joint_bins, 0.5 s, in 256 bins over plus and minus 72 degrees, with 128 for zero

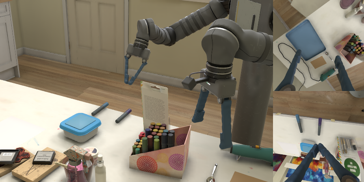R joints 50 25 -50 100 79 -101 23, 614 -50 171, 39 32 -86, -85 49 -20, 0. L joints 80 65 -64 70 128 -131 56, 542 583 286, 0 0 -100, 10 -99 0, 124. Camera 943 1278 753, -24 -88 -42, -97 26 2

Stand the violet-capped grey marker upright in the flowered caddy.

98 141 140 131 115 166 119 74 128 128 128 128 128 128 128 255
